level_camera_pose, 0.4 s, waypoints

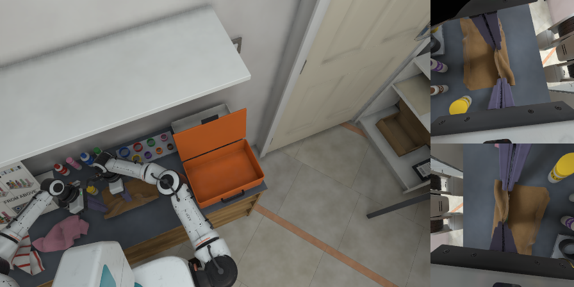R -388 1231 283, 12 95 -30, -34 32 88, 3. L -490 1235 240, 42 90 -12, 35 -28 -89, 2. Base. Camera 1281, 0 91 40, 100 1 0
R403808321512595470466532588003 L378809310542590488535472411002 B500500500

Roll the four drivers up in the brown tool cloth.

R402810323513593466466536587003 L377812312542590486535470411003
